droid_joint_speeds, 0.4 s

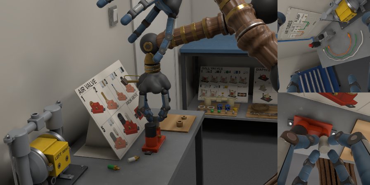R joints -79 80 105 90 -80 -75 123, 603 128 108, 0 -1 -100, -73 -68 1, 33, tips 0 -27 178, 26 0 178, 1 26 179, -26 0 178. L joints 72 62 -57 138 38 -108 109, 647 462 506, 74 28 -61, 2 -92 -40, 195, tips 0 110 179, 110 0 179, 0 -110 179, -110 0 179. Torso joints 375. Camera 549 1585 705, 7 -94 -32, -100 -5 -7

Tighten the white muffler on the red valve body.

[-0.03, -0.11, -0.11, 0.00, 0.11, -0.11, -1.77, 0.81, 0.000, 0.000, 0.000, -0.003, 0.001, 0.001, 0.000, -0.005, 0.001, 0.000, 0.000, 0.000, 0.00, 0.00, -0.01, 0.00, 0.00, 0.00, 0.00, 0.00, 0.000, 0.000, 0.000, 0.000, 0.000, 0.000, 0.000, 0.000, 0.000, 0.000, 0.000, 0.000, 0.002]
